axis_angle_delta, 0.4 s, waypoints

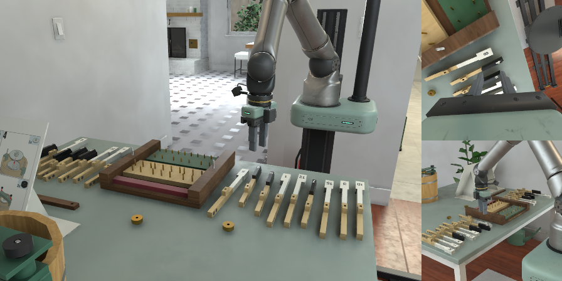R 577 -125 109, 0 0 -100, -94 35 0, 38. Base. Camera 1493 94 464, -87 -35 -34, -37 93 0

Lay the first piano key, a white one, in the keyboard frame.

position: 13.4 8.5 -4.4; rotation: 0.00 0.00 1.00 20.4
